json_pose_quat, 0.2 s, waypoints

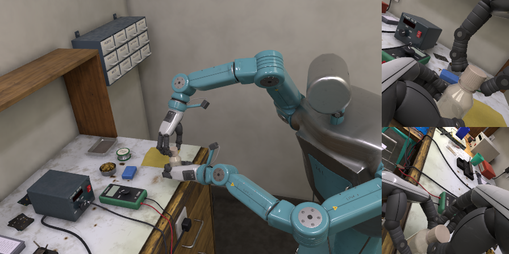R 642 -269 120, 0 0 -100, 91 41 0, 28, tips 16 24 124, 22 69 125, 3 67 125. L 643 -266 56, -9 -94 -34, -100 9 0, 34, tips 16 -20 124, 21 -69 125, 4 -70 125. Camera 962 690 772, -33 -81 -49, -90 42 -9
{"right": {"position": [0.642, -0.269, 0.120], "rotation": [0.000, 0.543, 0.839, -0.001], "gripper": 0.028, "thumb": [0.016, 0.024, 0.124], "index": [0.022, 0.069, 0.125], "middle": [0.003, 0.067, 0.125]}, "left": {"position": [0.643, -0.266, 0.056], "rotation": [0.427, 0.551, -0.604, 0.386], "gripper": 0.034, "thumb": [0.016, -0.020, 0.124], "index": [0.021, -0.069, 0.125], "middle": [0.004, -0.070, 0.125]}}

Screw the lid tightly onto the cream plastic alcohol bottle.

{"right": {"position": [0.643, -0.268, 0.120], "rotation": [-0.004, 0.354, 0.935, -0.001], "gripper": 0.038, "thumb": [0.015, 0.019, 0.124], "index": [0.021, 0.072, 0.125], "middle": [0.003, 0.073, 0.125]}, "left": {"position": [0.643, -0.266, 0.053], "rotation": [0.427, 0.552, -0.604, 0.385], "gripper": 0.020, "thumb": [0.016, -0.051, 0.114], "index": [0.020, -0.049, 0.118], "middle": [0.004, -0.058, 0.122]}}
